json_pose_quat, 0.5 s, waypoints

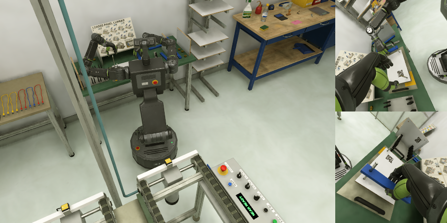R 526 27 979, -1 1 -100, -30 96 1, 25, tips 15 27 124, 21 67 125, 4 66 125, -12 65 122, -27 63 109. L 344 273 1167, 0 0 -100, -42 91 0, 50, tips 15 -14 124, 21 -79 125, 4 -79 125, -12 -80 122, -28 -82 109. Base. Camera -1640 142 2442, 67 -12 -73, -20 -98 -1
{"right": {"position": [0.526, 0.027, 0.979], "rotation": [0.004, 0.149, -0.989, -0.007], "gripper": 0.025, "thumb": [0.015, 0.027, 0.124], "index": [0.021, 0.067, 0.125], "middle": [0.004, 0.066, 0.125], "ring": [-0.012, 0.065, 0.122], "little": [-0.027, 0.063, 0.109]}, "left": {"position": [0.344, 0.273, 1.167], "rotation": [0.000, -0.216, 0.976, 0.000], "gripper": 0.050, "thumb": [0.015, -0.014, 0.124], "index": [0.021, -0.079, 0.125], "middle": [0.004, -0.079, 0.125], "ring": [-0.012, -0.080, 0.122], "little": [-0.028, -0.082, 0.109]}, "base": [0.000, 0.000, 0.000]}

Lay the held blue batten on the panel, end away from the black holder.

{"right": {"position": [0.526, 0.026, 0.921], "rotation": [0.001, 0.150, -0.989, -0.004], "gripper": 0.010, "thumb": [0.016, 0.051, 0.116], "index": [0.020, 0.053, 0.121], "middle": [0.004, 0.060, 0.123], "ring": [-0.011, 0.062, 0.121]}, "left": {"little": [-0.028, -0.081, 0.109]}, "base": [0.000, 0.000, 0.001]}
